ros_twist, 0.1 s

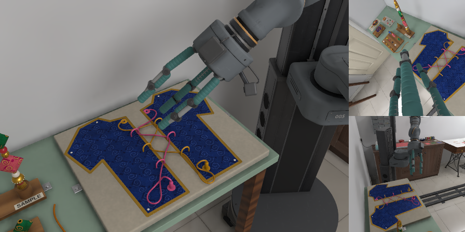R 288 -493 269, 14 -73 -67, -94 -30 14, 60. Base. Camera 801 -478 715, -74 2 -67, 5 100 -2

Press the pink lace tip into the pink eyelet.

finished: true
